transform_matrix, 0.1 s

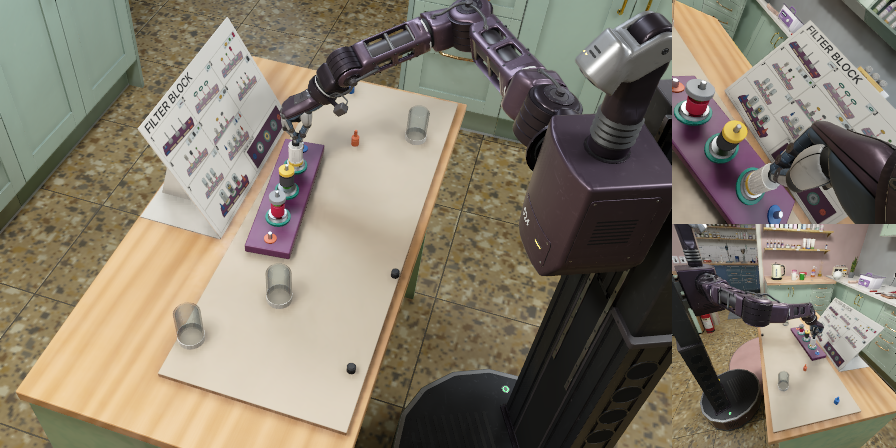R 456 -454 125, 0 0 -100, 99 -13 0, 0, tips 13 33 105, 19 39 105, 5 35 102, -8 34 52, -18 33 47. Base. Camera 562 749 1168, -11 -67 -74, -99 13 4
matrix: 0.125 0.992 0.001 0.456 0.992 -0.125 -0.003 -0.454 -0.003 0.002 -1.000 0.125; gripper: 0.000; thumb: 0.013 0.033 0.105; index: 0.019 0.039 0.105; middle: 0.005 0.035 0.102; ring: -0.008 0.034 0.052; little: -0.018 0.033 0.047
base: 0.000 0.000 0.000

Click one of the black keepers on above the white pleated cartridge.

matrix: 0.124 0.992 -0.002 0.457 0.992 -0.124 -0.002 -0.456 -0.002 -0.002 -1.000 0.129; thumb: 0.013 0.042 0.102; index: 0.018 0.035 0.103; middle: 0.005 0.036 0.103; ring: -0.008 0.034 0.051; little: -0.018 0.033 0.046
